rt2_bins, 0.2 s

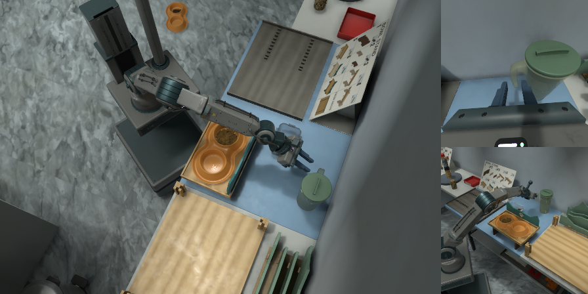R 779 316 160, 71 41 -57, 51 -86 1, 30. Base. Camera 1022 -195 1502, -34 20 -92, 57 82 -4

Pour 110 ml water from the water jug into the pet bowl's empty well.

0 132 131 123 130 127 130 187 128 128 128
